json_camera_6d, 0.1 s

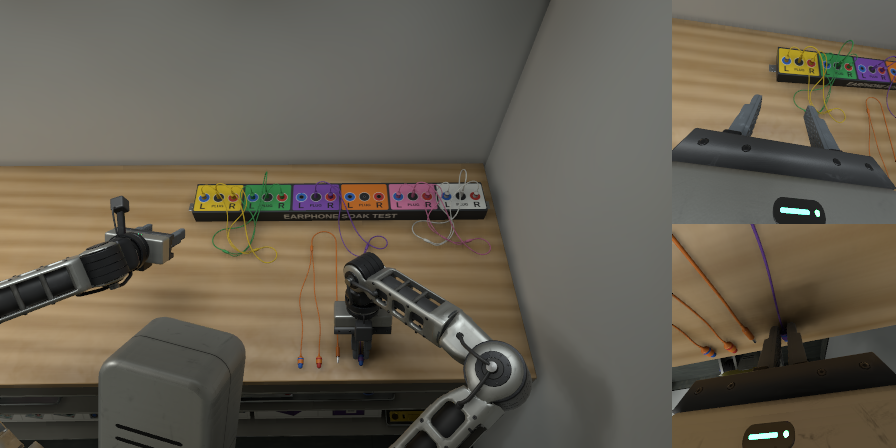R 51 264 986, 0 84 54, 100 0 1, 11. L -353 17 979, 11 -23 97, 99 14 -8, 60. Base. Camera 977, 1 -57 -82
{"right": {"position": [0.051, 0.264, 0.986], "rotation": [-0.010, -0.539, 0.842, 1.000, -0.003, 0.010], "gripper": 0.011}, "left": {"position": [-0.353, 0.017, 0.979], "rotation": [0.112, -0.963, -0.245, 0.987, 0.136, -0.082], "gripper": 0.060}, "base": [0.000, 0.000, 0.000]}

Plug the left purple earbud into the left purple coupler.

{"right": {"position": [0.051, 0.260, 0.984], "rotation": [-0.009, -0.546, 0.838, 1.000, -0.004, 0.008], "gripper": 0.000}, "left": {"position": [-0.353, 0.017, 0.979], "rotation": [0.112, -0.963, -0.245, 0.987, 0.136, -0.082], "gripper": 0.060}, "base": [0.000, 0.000, 0.000]}
